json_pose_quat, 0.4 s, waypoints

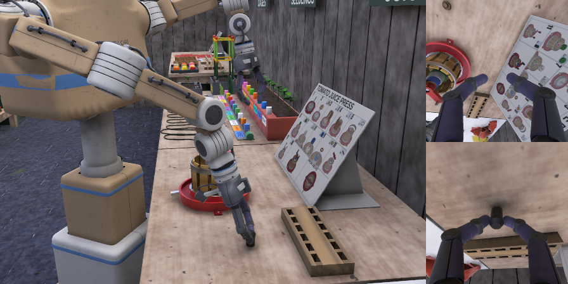R 521 -112 35, 33 8 -94, -25 97 -1, 18, tips 0 -18 145, 0 16 146. L 376 320 254, 20 -2 -98, 57 81 10, 30, tips 0 23 146, 0 -23 146. Base. Camera 802 -898 533, -40 86 -31, 91 42 -2
{"right": {"position": [0.521, -0.112, 0.035], "rotation": [0.173, -0.126, 0.977, 0.019], "gripper": 0.018, "thumb": [0.000, -0.018, 0.145], "index": [0.000, 0.016, 0.146]}, "left": {"position": [0.376, 0.320, 0.254], "rotation": [0.101, 0.305, 0.947, 0.020], "gripper": 0.030, "thumb": [0.000, 0.023, 0.146], "index": [0.000, -0.023, 0.146]}, "base": [0.000, 0.000, 0.000]}

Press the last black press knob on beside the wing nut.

{"right": {"position": [0.502, -0.088, 0.092], "rotation": [0.171, -0.206, 0.963, 0.033], "gripper": 0.003, "thumb": [0.000, -0.006, 0.141], "index": [0.000, -0.002, 0.138]}, "left": {"gripper": 0.029, "index": [0.000, -0.022, 0.146]}}
